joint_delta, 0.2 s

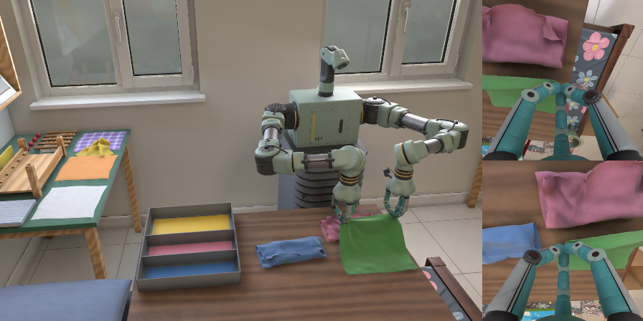R joints 87 21 -80 93 -135 123 156, 512 -66 112, 0 0 -100, 59 80 0, 1, tips 0 -5 147, 9 6 146, -7 7 147. L joints 93 31 -89 99 -124 112 159, 504 132 112, 0 0 -100, -60 80 0, 1, tips 0 5 148, 8 -7 148, -7 -7 148. Torso joints 237. Base. Camera 1638 -565 973, -88 11 -47, 13 99 -2

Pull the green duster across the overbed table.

R491508493522502486474529t500526483i470482476m529481474 L491504495517499486472503t500485491i483512488m516512488
